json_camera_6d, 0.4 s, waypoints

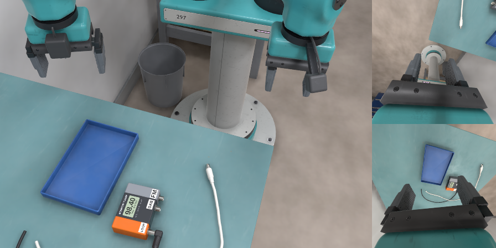R -206 -109 666, 0 59 80, 100 -8 6, 94. L 179 -73 642, -1 64 77, -98 -15 11, 54. Camera 716, 0 -60 -80
{"right": {"position": [-0.206, -0.109, 0.666], "rotation": [-0.096, -0.801, 0.591, 0.995, -0.076, 0.058], "gripper": 0.094}, "left": {"position": [0.179, -0.073, 0.642], "rotation": [-0.192, 0.754, -0.628, -0.981, -0.155, 0.114], "gripper": 0.054}}

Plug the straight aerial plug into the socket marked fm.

{"right": {"position": [-0.190, -0.070, 0.665], "rotation": [-0.759, -0.544, 0.358, 0.650, -0.604, 0.461], "gripper": 0.094}, "left": {"position": [0.116, -0.014, 0.680], "rotation": [-0.027, 0.704, -0.709, -1.000, -0.027, 0.012], "gripper": 0.034}}
